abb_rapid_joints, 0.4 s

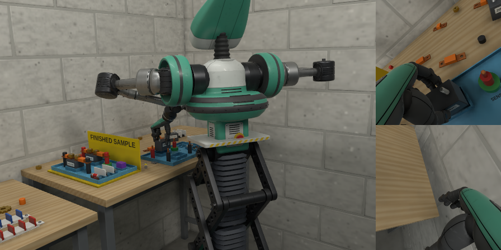R joints 81 97 -81 129 -118 61 -131, 417 -372 192, 0 0 -100, 98 -18 0, 96, tips 15 -12 123, 21 106 124, 4 106 125, -13 107 122, -28 104 102. L joints 90 49 -115 134 38 -92 124, 369 156 72, 1 0 -100, -86 -51 -1, 38, tips 15 -19 124, 24 -71 125, 6 -71 125, -10 -43 56, -22 -42 51. Torso joints 325. Base. Camera -1257 651 502, 91 -36 -20, -37 -93 -3
T_ROB_R: MoveAbsJ [81.4,97.4,-81.0,128.7,-117.5,60.9,-130.7], vmax, fine, tool0;
T_ROB_R: g_MoveTo 96.0;
T_ROB_R: Set_thumb [14.9,-12.0,123.1];
T_ROB_R: Set_index [21.1,105.7,124.2];
T_ROB_R: Set_middle [4.0,106.3,125.3];
T_ROB_R: Set_ring [-12.5,106.7,121.6];
T_ROB_R: Set_little [-28.2,104.4,102.2];
T_ROB_L: MoveAbsJ [90.4,49.0,-114.8,134.1,37.6,-92.5,123.9], vmax, fine, tool0;
T_ROB_L: g_MoveTo 37.6;
T_ROB_L: Set_thumb [14.6,-18.6,124.3];
T_ROB_L: Set_index [23.7,-71.2,125.3];
T_ROB_L: Set_middle [5.8,-71.2,125.4];
T_ROB_L: Set_ring [-9.9,-43.2,56.0];
T_ROB_L: Set_little [-21.8,-41.7,50.8];
Set_torso [324.8];
Set_base [0.0,0.0,0.0];

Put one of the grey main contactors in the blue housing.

T_ROB_R: MoveAbsJ [81.4,97.4,-81.0,128.8,-117.5,60.9,-130.7], vmax, fine, tool0;
T_ROB_L: MoveAbsJ [89.9,49.1,-115.1,133.5,37.2,-91.5,123.2], vmax, fine, tool0;
T_ROB_L: g_MoveTo 22.7;
T_ROB_L: Set_thumb [18.1,-57.3,110.4];
T_ROB_L: Set_index [21.4,-51.6,120.2];
T_ROB_L: Set_middle [5.4,-53.1,118.3];
T_ROB_L: Set_ring [-10.0,-43.0,55.8];
T_ROB_L: Set_little [-21.3,-41.3,51.6];
Set_base [-0.1,0.1,0.0];
